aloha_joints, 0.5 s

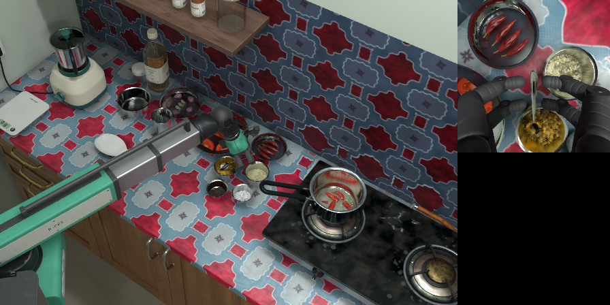R joints 62 129 129 -9 -71 116, 404 -737 849, 3 -35 -94, -100 -7 0, 21, tips 19 -19 130, 18 18 130, -18 18 130, -18 -19 130. Torso joints 749. Camera -875 -470 2481, 62 -10 -78, -16 -99 0
[1.080, 0.129, 0.129, -0.152, -1.240, 2.022, 0.17, 0.019, -0.019, 0.130, 0.018, 0.018, 0.130, -0.018, 0.018, 0.130, -0.018, -0.019, 0.130, 0.749]

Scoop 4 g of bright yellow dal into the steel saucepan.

[1.078, 0.131, 0.131, -0.155, -1.273, 2.059, 0.10, 0.019, -0.016, 0.130, 0.018, 0.014, 0.130, -0.018, 0.014, 0.130, -0.018, -0.015, 0.129, 0.747]
